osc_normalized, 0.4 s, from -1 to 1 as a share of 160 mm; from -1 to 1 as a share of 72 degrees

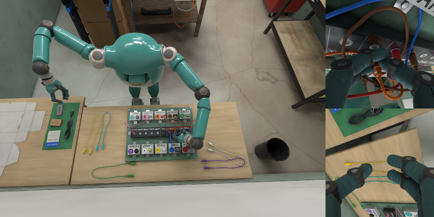R 310 -467 1056, 33 0 -94, -89 32 -32, 19, tips 0 -19 146, 12 18 147, -12 18 147. L 515 260 889, -46 -41 -79, 46 -87 19, 0, tips 0 7 144, 12 3 144, -12 -14 147. Base. Camera 762 166 1951, -38 1 -93, 4 100 -1

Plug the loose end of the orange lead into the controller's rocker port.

[0.000, 0.000, 0.000, 0.000, 0.000, 0.000, 0.69, 0.000, 0.000, 0.000, 0.000, 0.000, 0.000, 0.000, 0.000, 0.000, 0.003, 0.002, -0.008, 0.000, 0.000, 0.000, 1.00, 0.000, -0.032, -0.032, 0.000, 0.025, -0.025, 0.000, 0.032, -0.019, 0.000, 0.000, 0.000]
